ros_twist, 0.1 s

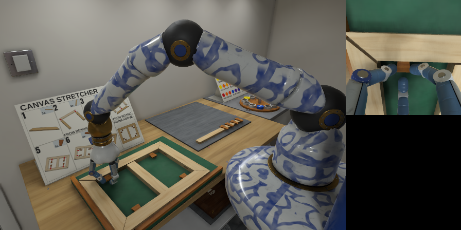R 516 335 833, 0 0 -100, -46 -89 0, 21, tips 0 -21 147, 17 11 147, -12 7 145. Base. Camera -52 533 1325, 69 -59 -42, -66 -75 -2

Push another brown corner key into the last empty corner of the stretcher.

twist: {linear: {x: 0.000, y: 0.000, z: 0.000}, angular: {x: 0.00, y: 0.00, z: 0.00}}
gripper: {position: 0.006}
thumb: {thumb_x: 0.000, thumb_y: -0.018, thumb_z: 0.004}
index: {index_x: 0.016, index_y: 0.015, index_z: 0.010}
middle: {middle_x: 0.000, middle_y: 0.000, middle_z: 0.000}
cmd_vel: {linear: {x: 0.000, y: 0.000}, angular: {z: 0.00}}
